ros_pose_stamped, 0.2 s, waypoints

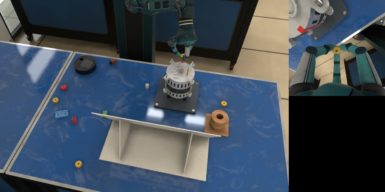R 269 334 127, 0 0 -100, -91 -40 0, 19, tips 0 -18 151, 15 9 151, -16 9 151. Base. Camera 1214 387 981, -61 -16 -78, -24 97 -1
pose: {position: {x: 0.2689, y: 0.3344, z: 0.1274}, orientation: {x: -0.838, y: 0.546, z: 0.000, w: 0.002}}
gripper: {position: 0.0195}
thumb: {thumb_x: 0.0000, thumb_y: -0.0183, thumb_z: 0.1513}
index: {index_x: 0.0153, index_y: 0.0088, index_z: 0.1512}
middle: {middle_x: -0.0158, middle_y: 0.0091, middle_z: 0.1512}
base: {forward: 0.0000, left: 0.0000, turn_left: 0.000}

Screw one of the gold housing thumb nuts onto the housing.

pose: {position: {x: 0.2893, y: 0.3468, z: 0.1813}, orientation: {x: -0.859, y: 0.512, z: 0.001, w: -0.002}}
gripper: {position: 0.0047}
thumb: {thumb_x: 0.0000, thumb_y: -0.0040, thumb_z: 0.1445}
index: {index_x: -0.0026, index_y: -0.0015, index_z: 0.1412}
middle: {middle_x: 0.0020, middle_y: -0.0012, middle_z: 0.1412}
